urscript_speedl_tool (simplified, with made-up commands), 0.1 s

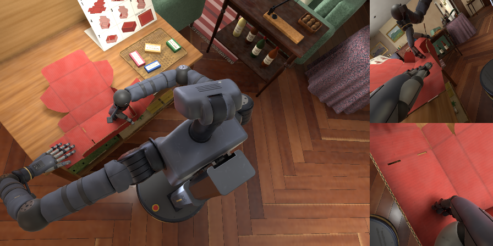R -140 1094 443, 41 90 -18, -83 45 34, 96, tips 15 -9 123, 21 106 124, 4 105 125, -13 107 121, -28 104 102. L -411 1147 224, 27 93 27, -66 38 -65, 29, tips 56 -104 74, 27 -142 99, 4 -153 102, -17 -145 97, -40 -123 85. Base. Camera 1917, 15 91 38, 99 -16 0

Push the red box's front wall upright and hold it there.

right: speedl(in_tool([0.000, 0.000, 0.000, 0.00, 0.00, 0.00]), a=5)
right: rq_move(0)
right: set_thumb([0.000, 0.000, 0.000])
right: set_index([0.000, 0.000, 0.000])
right: set_middle([0.000, 0.000, 0.000])
right: set_ring([0.000, 0.000, 0.000])
right: set_little([0.000, 0.000, 0.000])
left: speedl(in_tool([0.044, 0.018, -0.010, 0.00, 0.00, 0.00]), a=5)
left: rq_move(180)
left: set_thumb([0.000, 0.000, 0.000])
left: set_index([0.000, 0.000, 0.000])
left: set_middle([0.000, 0.000, 0.000])
left: set_ring([0.000, 0.000, 0.000])
left: set_little([0.000, 0.000, 0.000])
set_base([0.000, 0.000, 0.00])
